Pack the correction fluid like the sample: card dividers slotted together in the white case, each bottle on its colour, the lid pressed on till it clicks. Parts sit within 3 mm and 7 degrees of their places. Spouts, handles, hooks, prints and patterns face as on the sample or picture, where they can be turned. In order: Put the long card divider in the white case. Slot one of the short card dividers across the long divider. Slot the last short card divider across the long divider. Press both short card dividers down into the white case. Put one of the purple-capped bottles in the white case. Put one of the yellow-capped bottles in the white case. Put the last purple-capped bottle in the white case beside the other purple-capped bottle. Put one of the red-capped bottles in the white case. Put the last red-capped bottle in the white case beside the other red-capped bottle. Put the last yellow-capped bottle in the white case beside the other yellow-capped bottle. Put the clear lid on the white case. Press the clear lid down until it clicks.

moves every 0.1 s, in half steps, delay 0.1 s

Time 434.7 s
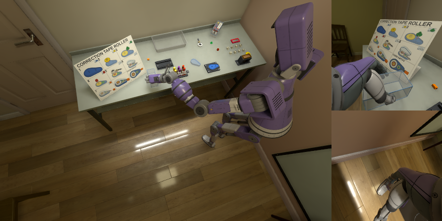C568 R708875411454585524557549434096t515488623i521606624m504606625r487607622e725749405 L487754425486579560597500522054t515489624i521420625m504420625r487420622e569726347

L556434527500548500500e481480469
L569464533500560500500e485484471
L573492535499564498500
L574494536500564497500
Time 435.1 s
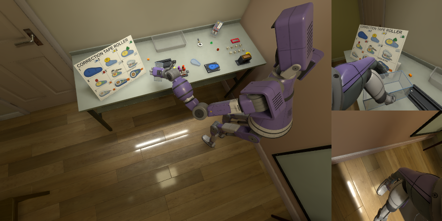C568 R708875411454585524557549434096t515488623i521606624m504606625r487607622e725749405 L501740431509579560599501484054t515489624i521420625m504420625r487420622e566722341

L572498538502562499500
L572502538502564499500
L575502538500564500500
L576500540500564500500
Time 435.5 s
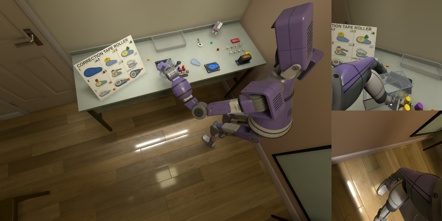C568 R708875411454585524557549434096t515488623i521606624m504606625r487607622e725749405 L517739439535579550582500442054t515489624i521420625m504420625r487420622e564719341

L573500539502562499500
L569500537500560497500
L560500532499552498500
L551500526500542500500
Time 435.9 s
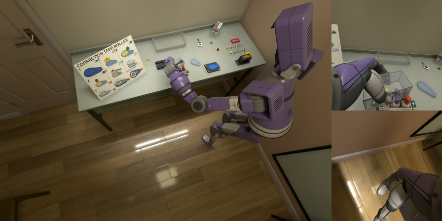C568 R708875411454585524557549434096t515488623i521606624m504606625r487607622e725749405 L533739446554579530549500413054t515489624i521420625m504420625r487420622e563716351

L539502521500532500500
L527504515500522500500
L515506509500512500500
L505508504
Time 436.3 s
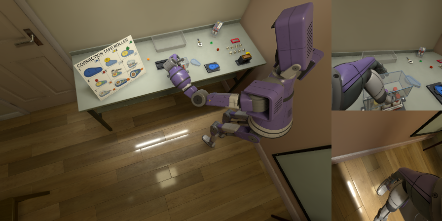C568 R708875411454585524557549434096t515488623i521606624m504606625r487607622e725749405 L541740449559579518530500405054t515489624i521420625m504420625r487420622e564713360

L500506500
L499504498
hold
hold
L501516502500502500500
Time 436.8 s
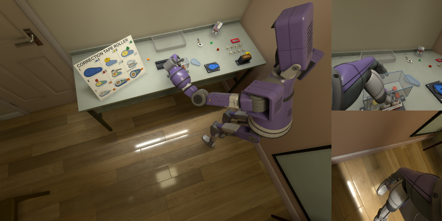C568 R708875411454585524557549434096t515488623i521606624m504606625r487607622e725749405 L541741449559579518529500404054t515489624i521420625m504420625r487420622e564713360

L501534502
L502548503500502500500
L501550502
L498544501
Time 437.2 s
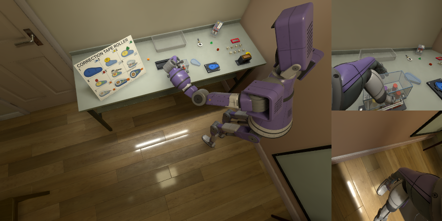C568 R708875411454585524557549434096t515488623i521606624m504606625r487607622e725749405 L541747450559579517528500404054t515489624i521420625m504420625r487420622e565715362

L500534500
L500520500
L500512500
hold
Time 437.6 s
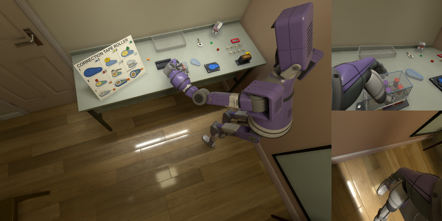C568 R708875411454585524557549434096t515488623i521606624m504606625r487607622e725749405 L541755450559579517528500404054t515489624i521420625m504420625r487420622e567716363

hold
hold
L500502500
L500504500500502500500
L500508500
